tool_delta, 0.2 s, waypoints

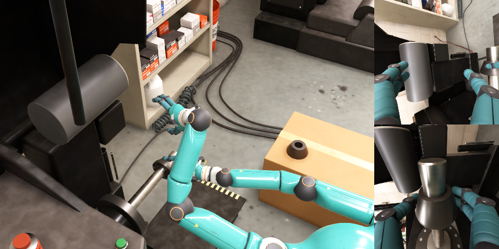R -113 1228 1066, -94 6 33, 6 100 -3, 60, tips 0 -41 145, 12 36 147, -12 37 146. L -111 975 1088, -53 51 68, 32 86 -40, 110, tips 0 64 146, 12 -63 147, -12 -63 147. Camera 1925, -2 69 73, 100 3 0

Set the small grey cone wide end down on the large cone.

R537497491500501500485t500525494i500479496m500479496 L501500500500500500499t500500500i500501500m500500500
